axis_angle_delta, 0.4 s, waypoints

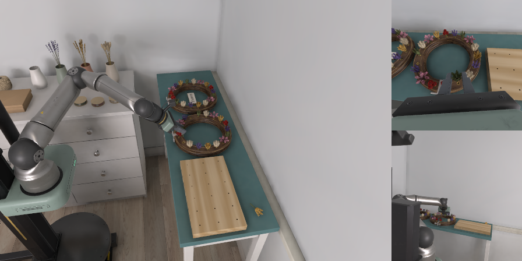R 654 111 119, 70 12 -71, 18 -98 0, 24. Base. Camera 541 -793 928, 14 73 -67, 98 -17 2

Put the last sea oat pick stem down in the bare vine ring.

position: 0.0 0.0 -2.3; rotation: -0.06 0.77 0.63 0.1; gripper: 2.1
base: 0.0 0.0 0.0
